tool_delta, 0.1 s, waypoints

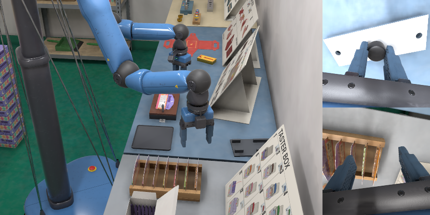R 107 829 1094, 0 100 0, 98 0 22, 77. L 77 919 1706, 0 100 0, -77 -1 64, 31. Base. Camera 965, -1 54 84, 100 1 0

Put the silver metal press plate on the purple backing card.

R500500501 L510497472501500515493 B500500500
